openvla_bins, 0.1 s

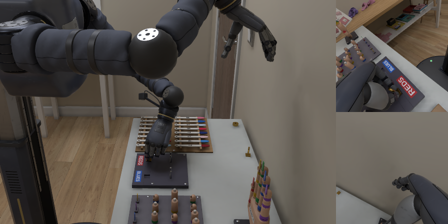R 212 -155 918, -1 89 45, 100 3 -5, 96, tips 15 -12 123, 21 106 124, 4 106 125, -13 107 122, -28 104 102. L -65 152 1183, -20 82 54, 28 -48 83, 0, tips 16 -38 124, 16 -55 125, 6 -44 69, -10 -41 61, -22 -40 56. Camera 699, 0 -89 -45

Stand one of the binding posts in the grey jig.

128 128 128 128 128 128 255 128 128 128 128 128 128 128 128 128 128 128 128 128 128 128 129 129 127 128 128 128 0 128 128 128 128 128 128 128 128 128 128 128 128 128 128 128
